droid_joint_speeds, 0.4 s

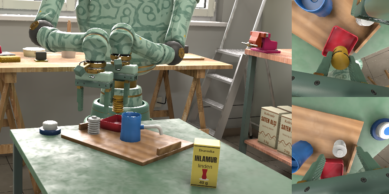R joints 53 13 -55 76 79 -116 -78, 521 -90 93, 0 0 -100, -29 -96 0, 76. L joints 34 -8 -40 87 63 -140 79, 438 -12 107, 1 -1 -100, -32 -95 0, 38. Torso joints 261. Base. Camera 1987 -14 466, -97 6 -22, 5 100 6

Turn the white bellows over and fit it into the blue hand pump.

[-0.07, -0.06, -0.03, -0.20, -0.20, 0.29, -0.19, 0.31, -0.03, 0.09, -0.04, 0.00, -0.06, 0.16, -0.10, 0.70, 0.000, 0.000, 0.000, 0.000]
